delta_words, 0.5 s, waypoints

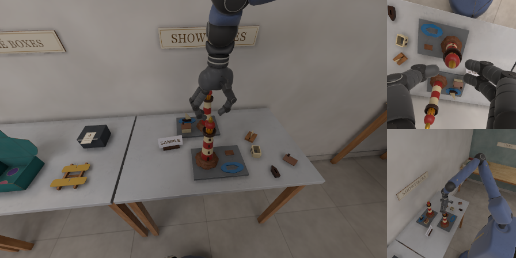R 68 342 441, -1 100 0, -97 -1 -24, 47, tips 0 -35 167, 15 35 169, -15 35 169. Base. Camera 651, 0 69 72, 100 0 0

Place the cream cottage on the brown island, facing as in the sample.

R right 0 open 105t500443509i500556508m500555508
